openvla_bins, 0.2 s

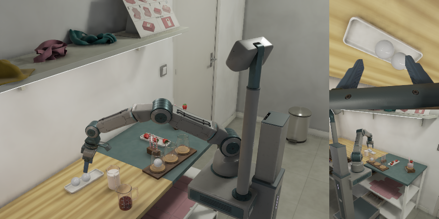R -398 293 1572, -24 88 42, -7 41 -91, 74. Base. Camera 1015, -2 -91 -42

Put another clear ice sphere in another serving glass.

125 138 133 128 128 128 162 128 128 128
